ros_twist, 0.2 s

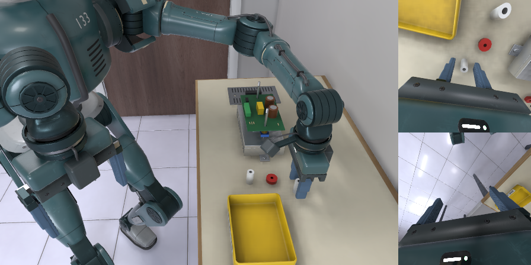R 391 -144 946, 0 0 -100, 0 100 0, 110. L 569 225 785, 0 0 -100, -68 73 0, 43. Base. Camera 710 -232 1325, -52 54 -66, 74 67 -3

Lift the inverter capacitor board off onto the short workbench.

right_twist: {linear: {x: 0.000, y: 0.000, z: 0.000}, angular: {x: 0.00, y: 0.00, z: 0.00}}
right_gripper: {position: 0.110}
left_twist: {linear: {x: 0.000, y: 0.000, z: 0.007}, angular: {x: 0.00, y: 0.00, z: 0.00}}
left_gripper: {position: 0.043}
cmd_vel: {linear: {x: 0.000, y: 0.000}, angular: {z: 0.00}}
